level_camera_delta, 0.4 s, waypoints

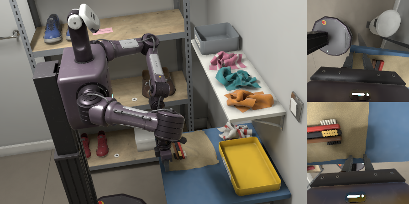R -49 1192 1194, 0 100 0, 15 0 -99, 32. L -74 1192 1408, 0 100 0, 99 0 15, 30. Base. Camera 1207, -5 57 82, 100 9 0

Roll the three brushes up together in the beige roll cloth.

R501502501500500501500 L500502500499500501500 B500500500
